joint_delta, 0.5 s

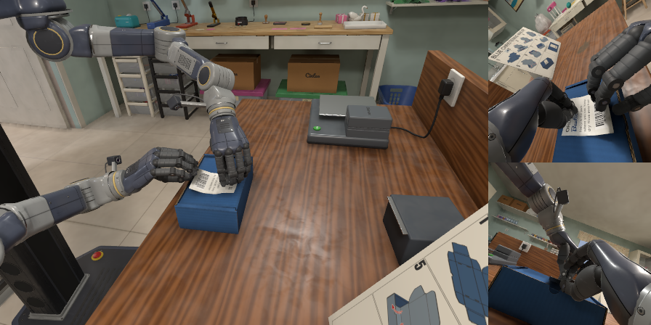R joints 39 56 -136 104 -67 -90 126, 474 -45 95, 89 25 -37, 40 -5 92, 20, tips 14 28 124, 21 63 125, 4 63 125, -13 64 122, -28 66 109. L joints 20 81 -95 69 111 -40 -38, 555 -60 78, 6 -18 -98, -27 94 -19, 0, tips 12 -48 122, 21 -48 125, 4 -50 124, -13 -51 122, -28 -53 109. Torso joints 482. Base. Camera 650 -560 448, -9 84 -54, 100 7 -4

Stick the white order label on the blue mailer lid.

R627643429677561527486498t501503501i500501501m500500500r500500500l500500500 L492483494478499497482501t506476488i498513494m501507498r500500500l500500500 B500500500
